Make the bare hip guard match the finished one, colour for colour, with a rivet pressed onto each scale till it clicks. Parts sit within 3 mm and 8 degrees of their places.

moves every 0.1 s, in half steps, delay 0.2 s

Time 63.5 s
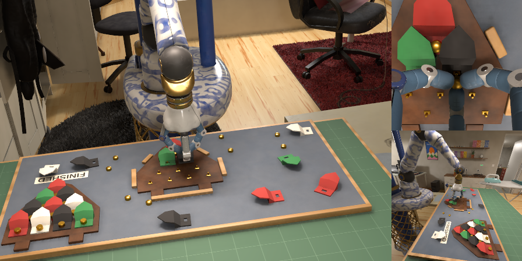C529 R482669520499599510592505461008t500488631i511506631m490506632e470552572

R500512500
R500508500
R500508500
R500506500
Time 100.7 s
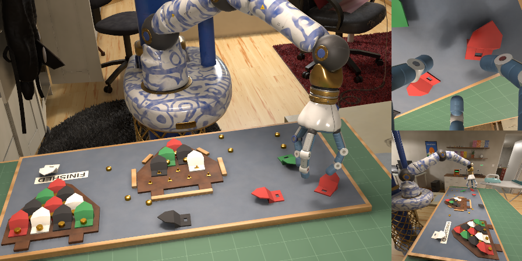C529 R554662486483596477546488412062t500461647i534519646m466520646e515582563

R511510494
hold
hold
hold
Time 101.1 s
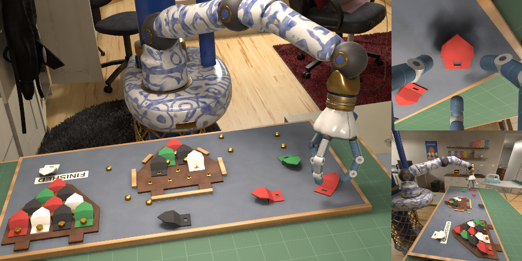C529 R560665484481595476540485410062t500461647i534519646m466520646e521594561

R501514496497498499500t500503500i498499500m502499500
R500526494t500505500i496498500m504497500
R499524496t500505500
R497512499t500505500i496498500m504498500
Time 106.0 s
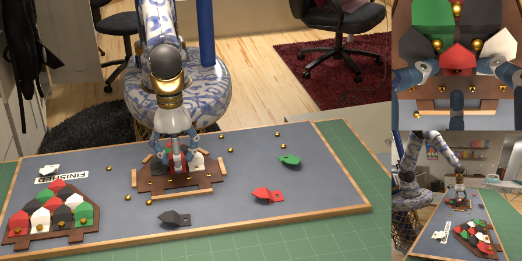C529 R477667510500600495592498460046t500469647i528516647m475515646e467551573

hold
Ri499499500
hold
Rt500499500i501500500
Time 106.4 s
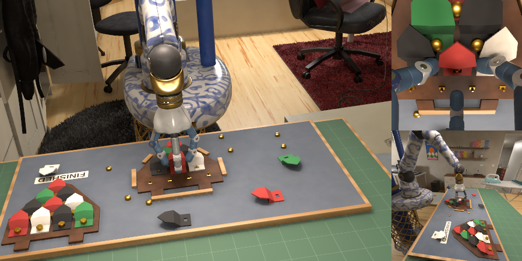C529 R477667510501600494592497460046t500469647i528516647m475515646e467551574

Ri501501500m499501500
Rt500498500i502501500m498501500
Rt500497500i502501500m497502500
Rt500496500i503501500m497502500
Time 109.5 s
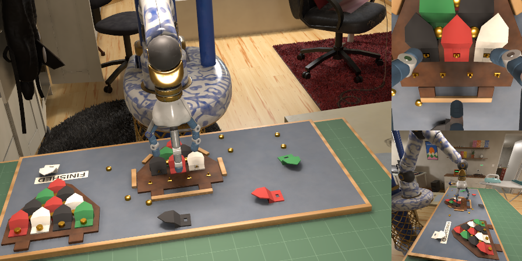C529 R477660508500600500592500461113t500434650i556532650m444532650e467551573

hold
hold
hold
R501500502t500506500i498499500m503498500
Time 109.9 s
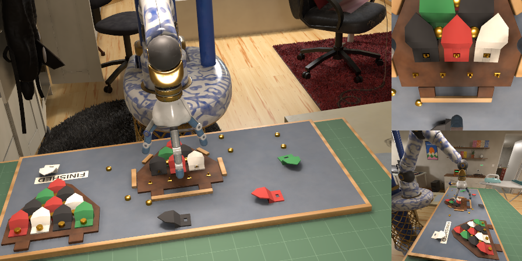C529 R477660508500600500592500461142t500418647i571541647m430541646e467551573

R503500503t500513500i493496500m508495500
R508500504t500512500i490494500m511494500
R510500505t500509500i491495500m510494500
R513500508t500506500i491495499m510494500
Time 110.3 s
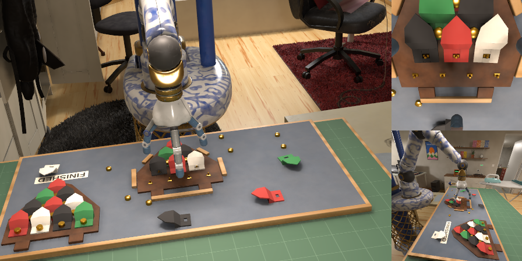C529 R478661508500600500592500461132t500428647i566538647m436537647e467550574

R515502512t500505500i491495499m510494500
R520502514t500504500i491495500m510494500
R522502516t500506500i490494500m510494500
R527502516t500507500i489494500m510494500
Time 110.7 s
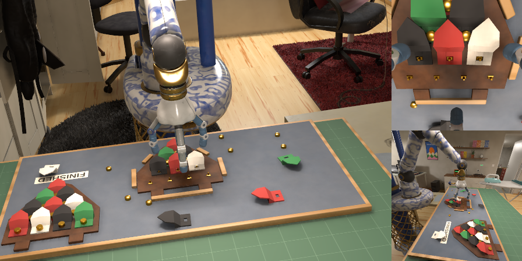C529 R481661510500600500592500461108t500436647i554531646m448530647e468550575

R530502519t500508500i490494500m510494499
R533504523t500508500i490494497m510494495
R536504524t500508500i490494493m510494491
R538506525t500508500i490494490m511494488
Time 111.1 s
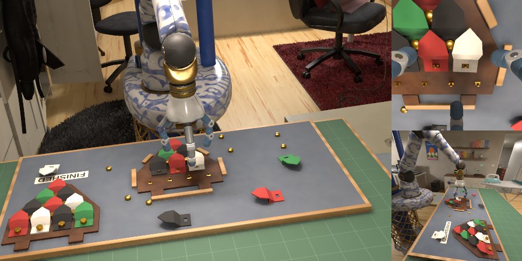C529 R486661514500600500592500461083t500445647i542524647m460523646e471549577

R538506525t500509498i489494489m510495491
R538508525t500511493i490494493m509495495
R538508525t500512489i491495496m509495498
R538510525t500512488m505497499
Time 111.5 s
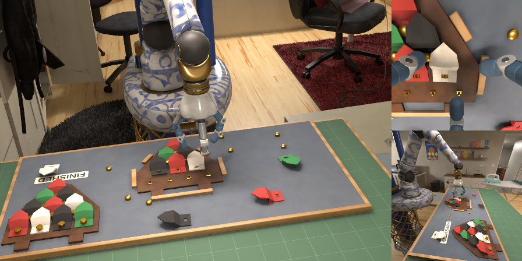C529 R494663520500600500592500461055t500456646i528516635m474515634e474548579

R536510526t500511492i495497499m504497499
R536512524t500508497i496498500m502499500
R533514523t500506499
R530516519t500505500
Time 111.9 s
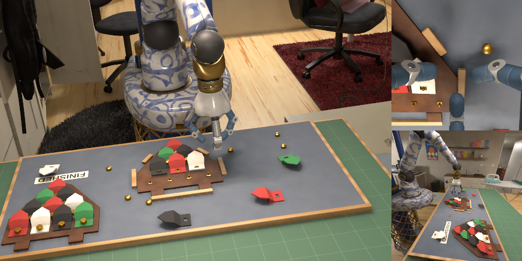C529 R502665525500600500592500461033t500471633i520512633m481511632e477548580

R525516517t500504500
R520516514t500504499i498499499m502499499
R514516510t500505498i495497497m505497497
R511514507t500501500i501500500m500499500
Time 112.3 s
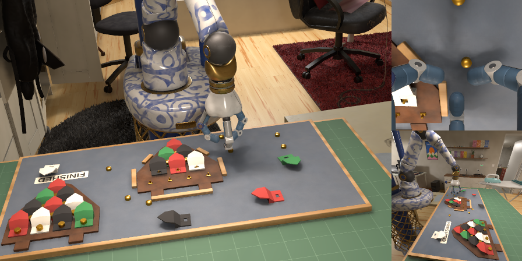C529 R508668529500600500592500461027t500477633i518511633m482511633e480549579

R506512504i502501501m499501501
R503510501
R500506500
R500502500
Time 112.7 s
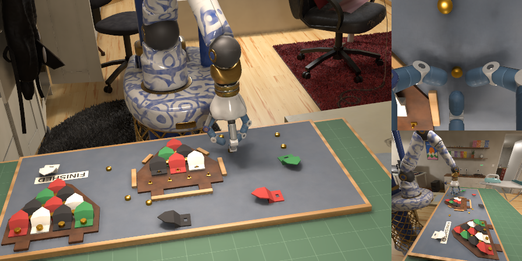C529 R510671530500600500592500461024t500479632i518510632m483510632e481550578

R500500500m499500500
hold
hold
R501512502t500505500i496498500m505497500
R501524502t500508500m509495500
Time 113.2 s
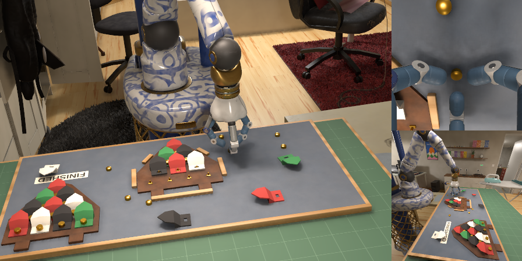C529 R510672530500600500592500461026t500479632i518510633m482511632e481550577

R501522502t500505500i495497500m504498500
R498512501t500504500i495497500m505497500
R498504501t500503500i495497500
Rt500499500i499500500m501500500
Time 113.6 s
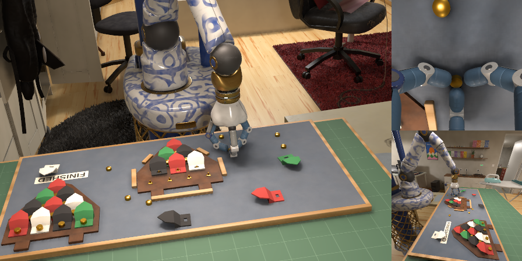C529 R510676530500600500592500461014t500485632i514508633m488507633e482551575

Rt500506495i490494492m510494492
Rt500513490i482490483m518489483
Rt500515489i479488481m520488481
R500492500i480489482
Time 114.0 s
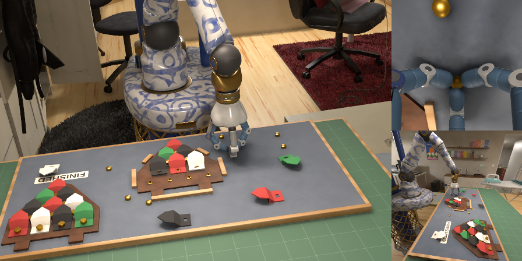C529 R510676530500600500592500461010t500487632i512507632m490506632e482551575

R498480501i481489483m519489483
R495464498t500513490
R488454489503502501500t500513491i482490485m518490484
R466456469504502501500t500512491
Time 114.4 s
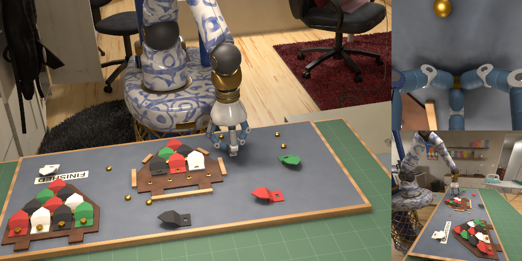C529 R510673530500600500592500461008t500488631i511506631m490506631e481550577

R445466449509500501500i483490485m517490485
R431482439511500501500t500511492i483490486
R430496437509500501500i484491486m516491486
R437506445507500502500
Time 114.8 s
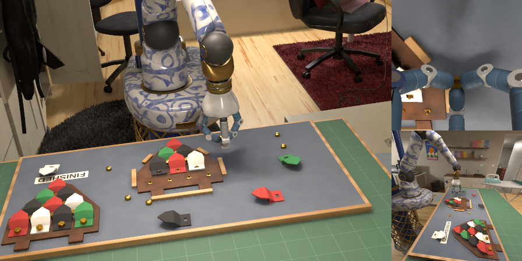C529 R503666525500600503592501460008t500488631i511506631m490506631e477549577

R449512456507500502500
R469516472
R485516486
R494510496
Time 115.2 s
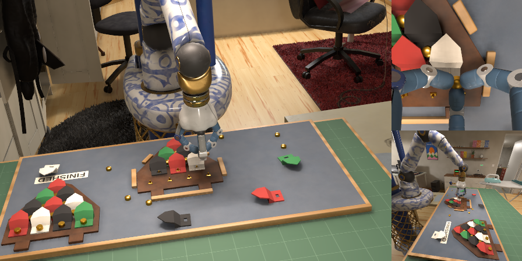C529 R489667512499599510592505460008t500488631i511506631m490506631e472555567

hold
hold
hold
R503512501
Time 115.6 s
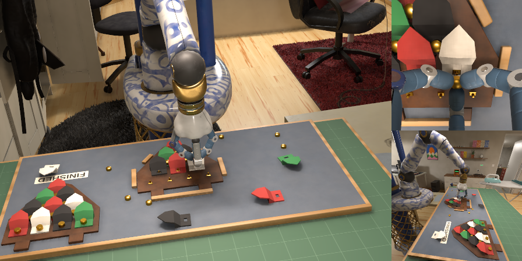C529 R488668511499599510592505461008t500488631i511506631m490506631e472556566

R502524499
R502522499
R500512500
R500508500
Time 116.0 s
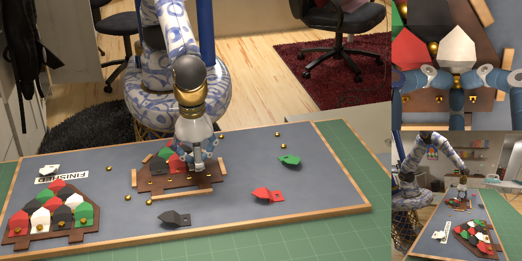C529 R489672511499599510592505461008t500488631i511506631m490506631e472557565

R500508500
hold
R500502500
hold
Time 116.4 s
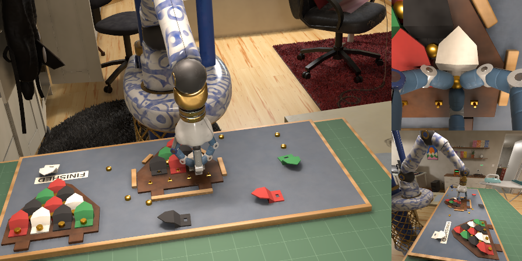C529 R489673511499599510592505460008t500487631i511506631m490506631e472558564

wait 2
Rt500506496i492495494m508495494
R501500497t500500499i499500500m501500500
R501498496t500499500i501500500m499500500
R501494496t500498500i501501500m498501500
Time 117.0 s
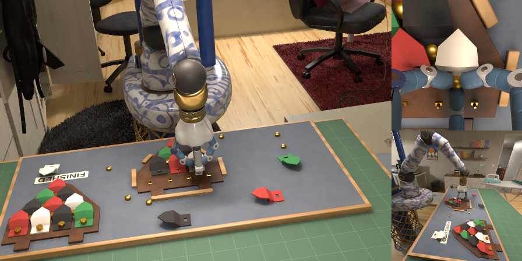C529 R489673511499600510592505461008t500487631i511506632m490506631e472558564

R501488496t500498500i502501500m498501500
R502480499t500497500i502502500m497502500
R506472513t500495500i505503500m494504500
R512466530t500495501m494504501
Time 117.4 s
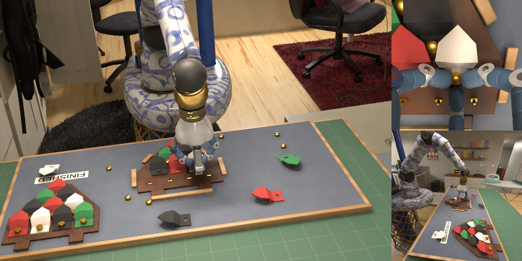C529 R489672510499600510592505461013t500485632i513507632m488506632e472557565

R523470555496500499500i503502501
R534478575494500500500i502501501
R539490588494500500500
R539498590496500499500
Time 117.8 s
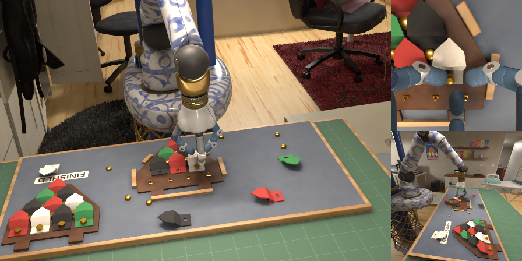C529 R492666519499600507592504460024t500479632i517510632m483510632e473550575

R539506590496500499500
R541512588496500499500
R534520575496500499500
R526526557496500499500
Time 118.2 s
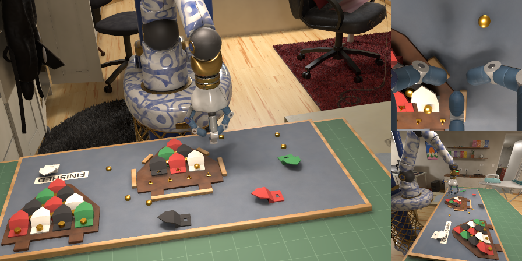C529 R499665535499600503592502460025t500479633i518510633m482510632e475545585

R514526535
R508520516
R502512506
hold
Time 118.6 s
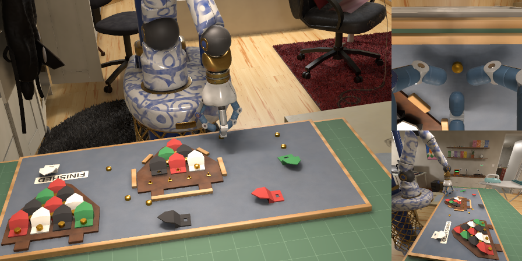C529 R505670547499600500592501460025t500479633i518510633m482510632e478544589

hold
hold
R498512501t500506500i495498500m504498500
R498524501
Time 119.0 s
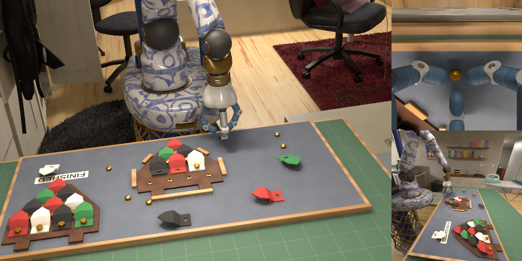C529 R505672548500600500592500460025t500479633i518510633m482510632e478544588

R498522501t500505500i495498500m504497500
R498512501t500504500i496497500m504497500
Rt500504500i496497500m504497500
Rt500499500i500499500m501500500
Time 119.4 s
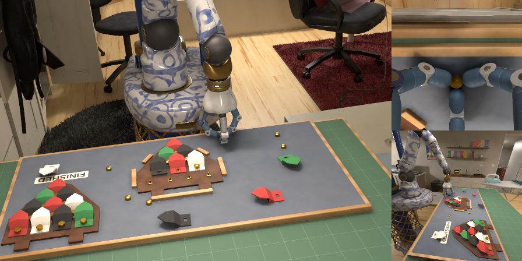C529 R505676548500600500592500460014t500485633i513508633m486508632e479545585

Rt500506495i490494492m510494492
Rt500513489i481489483m518490483
R500500500t500516488i479488480m521488481
R500490500i480488482m520489483
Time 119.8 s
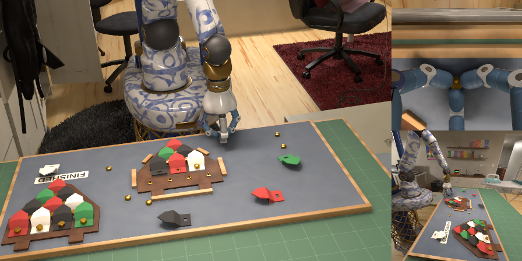C529 R505676548500600500592500460009t500487631i511506631m489506631e479545585

R499476498m519489483
R492460490t500514489m519489483
R481452475502500499500t500513490i481489483m517490484
R464458449504500499500t500512491i483490485m516491486
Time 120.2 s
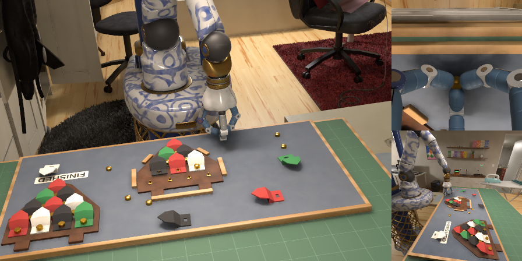C529 R504671548500600500592500460008t500488631i511506632m489506631e478544589

R448470427506500500500i483490486
R437482414507500502500i484491486m515491487
R435490410507500502500t500511492i484491487
R433498411507500502500m515492488e486530441
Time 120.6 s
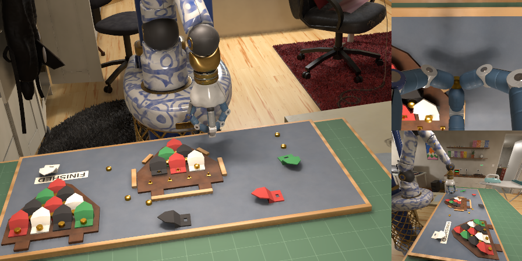C529 R496665536500600503592501460008t500488631i511506632m489506631e474544588

R436504412505500502500i485491487e487534439
R444510422504500501500m514492488e486536441
R453516436504500501500
R469518458
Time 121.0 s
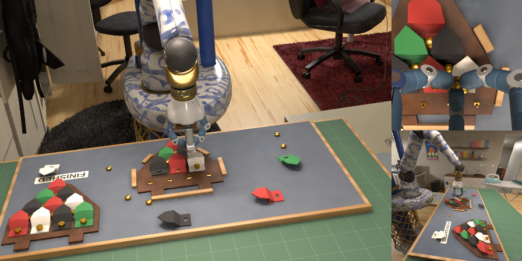C529 R482665516499600510592505461008t500488631i511506632m489506631e469552572

R484518478
R496512493
hold
hold
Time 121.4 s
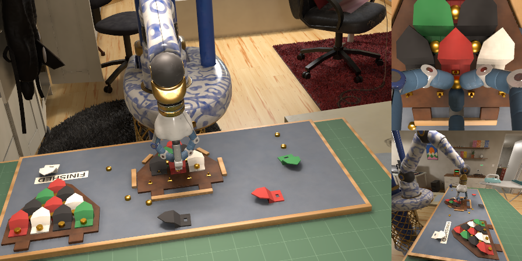C529 R477668510499599511592505461008t500488631i511506632m489506631e468556566

hold
hold
R500510500
R499522503
R498522501
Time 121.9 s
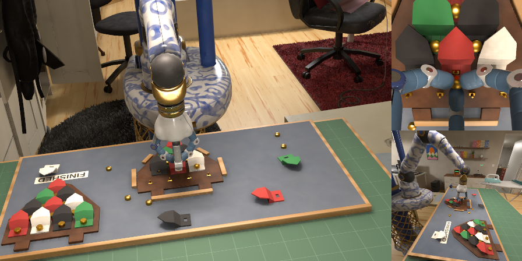C529 R477669510499599510592505461008t500488631i511506632m489506631e468556566

R500512500
R500508500
R500508500
hold
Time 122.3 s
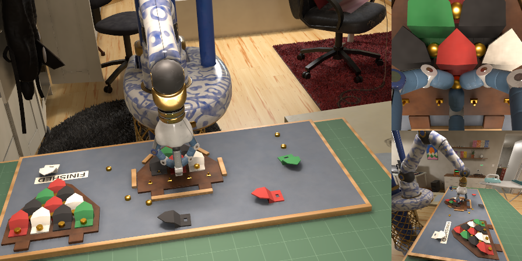C529 R477672510499599510592505461008t500488631i511506632m489506631e468557565

hold
hold
Rt500505497i492495495m507496495
R501498497t500501500i499500500m501500500
R501496496t500499500i501500500m499500500
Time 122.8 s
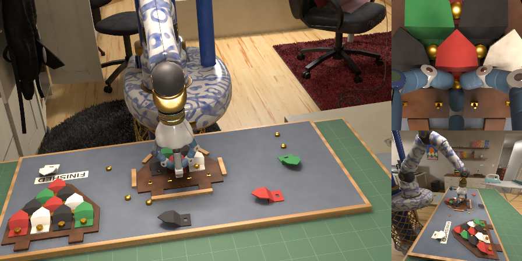C529 R477673510499599510592505461008t500488631i511506632m489506631e468558564

R501494496t500498500i501501500m498501500
R501488496t500498499i502501499m497501500
R497480499t500497500i503502500m497502500
R482470504t500494500i506503500m494504500
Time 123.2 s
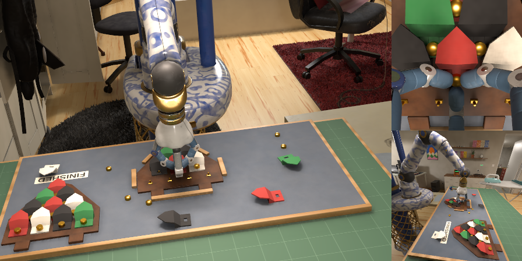C529 R477672509499599510592505461011t500486632i512507632m488506631e468557565

R463466509498500501500t500495501i505503501m495503501
R436472516496500499500t500496501
R414482521494500500500m498501501
R402490521494500500500
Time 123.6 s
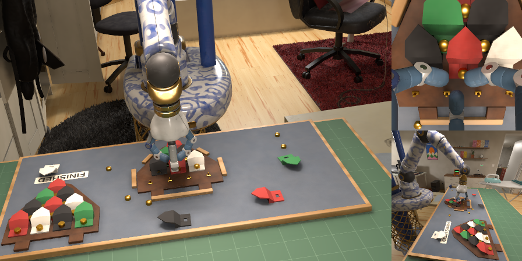C529 R472666510499600509592505461023t500480632i517510632m483510632e465553570

R398496522494500500500
R398506522493500498500
R402512523494500500500
R414522521496500499500
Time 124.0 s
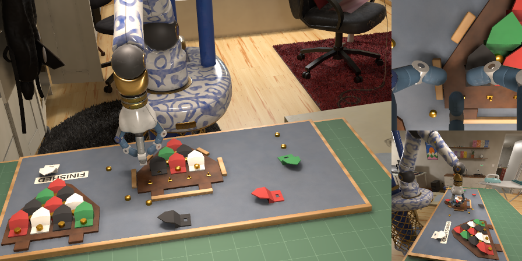C529 R454665514499600505592502461025t500479633i518510632m482510633e459551574

R433528514496500501500
R458528508496500501500
R480522505
R495512504
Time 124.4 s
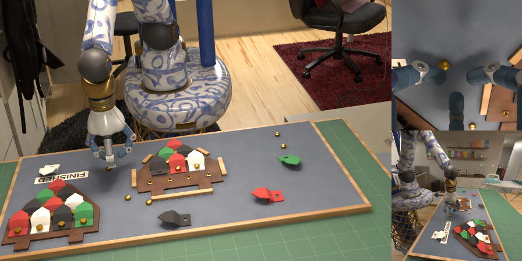C529 R435670518500600501592500461025t500479633i518510632m482510633e450552575

R498504501
hold
R500500500
R500502500t500504500i498499500m502499500
R501512502t500506500i496498500m504498500
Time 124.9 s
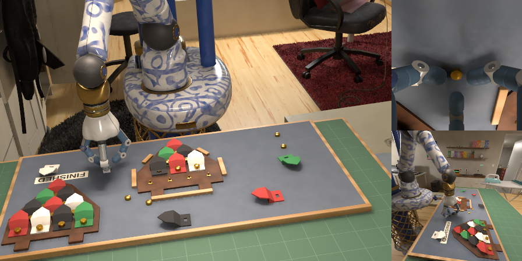C529 R434672518500600500592500461025t500479633i518510632m482510633e450552574

R499522503m504498500
R499520503t500504500i496497500m504498500
R499512503t500504500i496497500m504498500
Rt500504500i496497500m504498500
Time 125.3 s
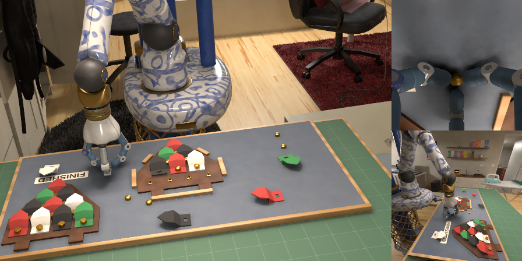C529 R434675519500600500592500461017t500485633i514509633m485508633e449553573

Rt500503498i495497497m505497497
Rt500509492i486492488m514492488
Rt500515487i480488480m521488480
R500500500t500513490i482490484m518490484
